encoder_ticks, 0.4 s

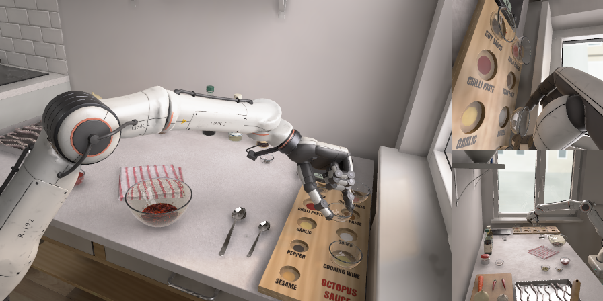R joints 25 31 73 -71 55 4, 667 -470 89, -34 -62 -71, 88 -48 0, 34, tips 22 29 177, 21 105 178, 9 64 89, -15 61 79, -31 59 72. Torso joints 285. Base. Camera -87 -526 568, 81 40 -44, 46 -88 5
2328,2405,2880,1246,2670,2091,34,22,29,177,21,105,178,9,64,89,-15,61,79,-31,59,72,285,0,0,2048

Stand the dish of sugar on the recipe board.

2347,2449,2850,1237,2650,2113,19,22,41,175,22,93,176,9,64,89,-15,62,79,-31,59,72,285,0,0,2048
